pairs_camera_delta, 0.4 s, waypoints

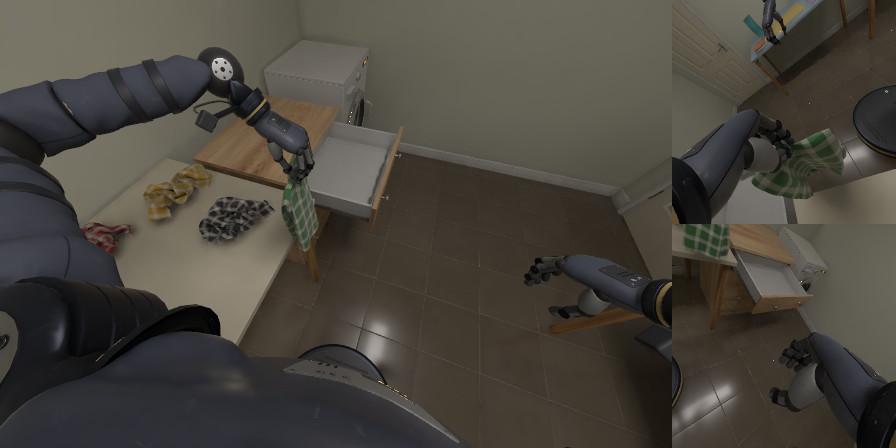R 390 132 418, 0 57 82, -22 -80 56, 40, tips 14 19 124, 21 74 125, 4 75 125, -12 75 122, -28 77 109. L -98 -115 523, 0 57 82, -97 -18 13, 0, tips 18 -47 122, 26 -60 126, 4 -59 126, -13 -53 122, -28 -55 110. Base. Head 18 55. Camera 1465, 0 -57 -82

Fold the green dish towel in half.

R: position x=-1 y=-1 z=+0 grip=-1 thumb thumb_x=+0 thumb_y=+0 thumb_z=+0 index index_x=+0 index_y=+0 index_z=+0 ring ring_x=+0 ring_y=+0 ring_z=+0 little little_x=+0 little_y=+0 little_z=+0 | L: position x=-1 y=+0 z=+0 rotation rx=+0.0 ry=+0.1 rz=+0.0 thumb thumb_x=+2 thumb_y=-29 thumb_z=-18 index index_x=-6 index_y=+24 index_z=-11 middle middle_x=+0 middle_y=+11 middle_z=-6 ring ring_x=+0 ring_y=+0 ring_z=+0 little little_x=+0 little_y=+0 little_z=+0 | base forward=+0 left=+0 turn_left=+6.9 | head pan=-0.1 tilt=+0.0
